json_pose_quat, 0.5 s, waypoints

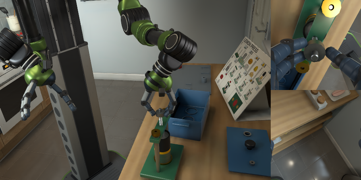R 455 -357 333, 67 -24 -71, 1 -95 32, 126, tips 0 -75 146, 12 74 147, -12 74 147. L 614 -57 235, 0 -1 -100, -71 -70 1, 27, tips 0 23 144, 12 -21 146, -12 -21 146. Base. Camera 1101 -580 707, -67 58 -47, 69 72 -9
{"right": {"position": [0.455, -0.357, 0.333], "rotation": [0.151, 0.922, 0.061, 0.351], "gripper": 0.126, "thumb": [0.000, -0.075, 0.146], "index": [0.012, 0.074, 0.147], "middle": [-0.012, 0.074, 0.147]}, "left": {"position": [0.614, -0.057, 0.235], "rotation": [0.005, 0.922, -0.386, 0.002], "gripper": 0.027, "thumb": [0.000, 0.023, 0.144], "index": [0.012, -0.021, 0.146], "middle": [-0.012, -0.021, 0.146]}, "base": [0.000, 0.000, 0.000]}

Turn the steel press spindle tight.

{"right": {"position": [0.455, -0.357, 0.332]}, "left": {"position": [0.616, -0.057, 0.235], "rotation": [0.000, 1.000, -0.003, 0.002], "gripper": 0.024, "thumb": [0.000, 0.021, 0.144], "index": [0.012, -0.019, 0.145], "middle": [-0.012, -0.020, 0.145]}}
